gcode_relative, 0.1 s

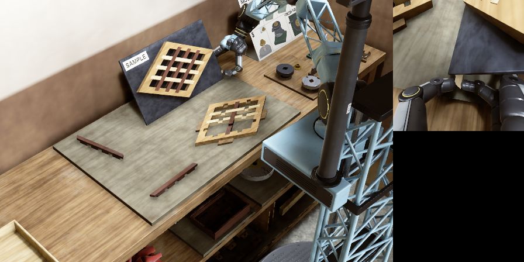R 818 -179 35, -3 59 -81, 95 27 16, 10, tips 0 -18 158, 30 103 174, 0 15 160, -30 101 174. Camera -729 1254 1450, 59 -49 -64, -64 -77 0

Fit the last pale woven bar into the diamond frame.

G91 G1 X1.3 Y-10.9 Z0.3 A0.0 B0.0 C0.0 S0.0
M100 (index) 0.0 2.0 -1.3
M100 (middle) 0.0 1.0 0.5
M100 (ring) 0.0 1.8 -0.9
